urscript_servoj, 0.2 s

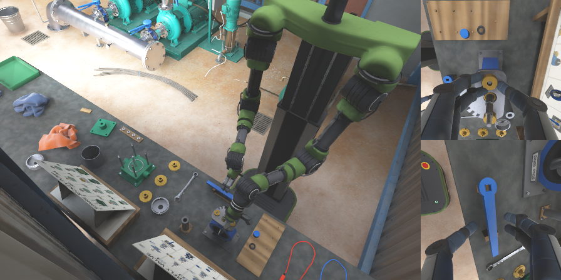R joints -22 -12 99 6 -103 20, 387 -109 888, 39 2 -92, 92 3 40, 45, tips 0 -32 146, 12 31 146, -12 31 146. L joints -22 15 90 -13 -67 -160, 592 37 1024, 0 0 -100, 100 -5 0, 18, tips 0 18 145, 12 -23 147, -12 -11 144. Torso joints 805. Base. Camera 1039 209 2207, -51 -35 -79, -61 79 3
servoj([-0.3769, -0.2024, 1.7366, 0.1002, -1.8062, 0.3506]) # right
rq_move(163) # right
set_thumb([0.000, -0.032, 0.146]) # right
set_index([0.012, 0.031, 0.146]) # right
set_middle([-0.012, 0.031, 0.146]) # right
servoj([-0.3849, 0.2631, 1.5724, -0.2286, -1.1751, -2.7925]) # left
rq_move(218) # left
set_thumb([0.000, 0.018, 0.145]) # left
set_index([0.012, -0.023, 0.147]) # left
set_middle([-0.012, -0.011, 0.144]) # left
set_torso([0.805])
set_base([0.000, 0.000, 0.0000])

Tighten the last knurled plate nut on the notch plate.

servoj([-0.3767, -0.2021, 1.7358, 0.1003, -1.8061, 0.3504]) # right
rq_move(162) # right
set_index([0.012, 0.032, 0.146]) # right
set_middle([-0.012, 0.031, 0.147]) # right
servoj([-0.4317, 0.3074, 1.5117, -0.5038, -1.3341, -2.3229]) # left
rq_move(187) # left
set_thumb([0.000, 0.026, 0.145]) # left
set_index([0.012, -0.025, 0.146]) # left
set_middle([-0.012, -0.026, 0.146]) # left
